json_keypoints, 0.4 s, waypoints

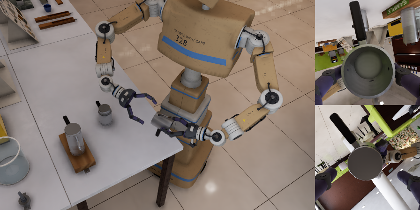R 481 -24 987, 0 97 -23, -77 14 63, 92, tips 0 -55 146, 0 54 147. L 480 81 967, 7 -98 -21, 99 4 17, 60, tips 0 40 146, 0 -37 146. Base. Camera 1222 372 1965, -61 -29 -74, -50 86 7
{"right": {"points": [481.3, -140.9, 1014.5, 523.7, -32.0, 952.4, 438.2, -16.1, 1022.4], "thumb": [0.0, -54.5, 146.1], "index": [0.0, 53.7, 146.6]}, "left": {"points": [471.6, 198.5, 991.5, 519.9, 83.0, 973.5, 440.9, 79.8, 960.1], "thumb": [0.0, 39.8, 145.7], "index": [0.0, -37.0, 146.3]}, "base": [0.0, 0.0, 0.000]}

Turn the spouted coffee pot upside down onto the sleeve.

{"right": {"points": [484.9, -88.9, 989.1, 525.0, 25.5, 936.0, 439.7, 34.2, 1007.4]}, "left": {"points": [471.8, 199.0, 991.4, 512.8, 83.2, 972.3, 448.4, 80.6, 961.3], "thumb": [0.0, 16.9, 140.7], "index": [0.0, -3.9, 137.3]}}
